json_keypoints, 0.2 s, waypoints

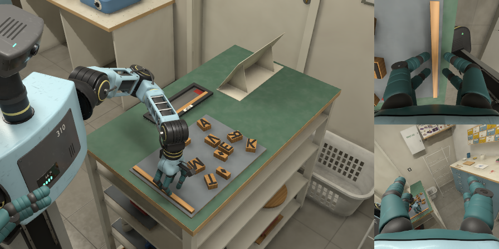R 368 -275 550, 66 75 -10, 68 -65 -34, 112, tips 19 -66 131, 19 66 131, -19 66 131, -19 -66 131. L 304 245 59, -5 -11 -99, -36 -93 12, 24, tips 18 20 131, 19 -20 131, -19 -20 131, -19 20 131. Base. Camera 659 -486 1032, -28 70 -66, 93 37 0
{"right": {"points": [288.9, -364.2, 562.4, 323.2, -232.1, 572.8, 412.8, -317.4, 527.9], "thumb": [18.6, -65.8, 131.2], "index": [18.6, 65.7, 131.2], "middle": [-18.6, 65.7, 131.2], "ring": [-18.6, -65.7, 131.2]}, "left": {"points": [310.1, 258.6, 177.8, 296.4, 224.6, 61.5, 312.2, 265.4, 56.0], "thumb": [18.4, 20.4, 131.3], "index": [18.6, -19.9, 131.3], "middle": [-18.6, -20.0, 131.0], "ring": [-18.6, 19.8, 131.2]}, "base": [0.0, 0.0, 0.000]}

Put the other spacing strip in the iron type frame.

{"right": {"points": [289.5, -363.9, 562.2, 323.7, -231.8, 572.7, 413.5, -317.2, 527.8]}, "left": {"points": [311.4, 257.4, 150.5, 297.8, 223.5, 34.1, 313.5, 264.0, 28.7], "thumb": [18.4, 21.0, 130.5], "index": [18.6, -19.0, 131.5], "ring": [-18.6, 20.0, 130.7]}, "base": [0.3, -0.1, -0.001]}
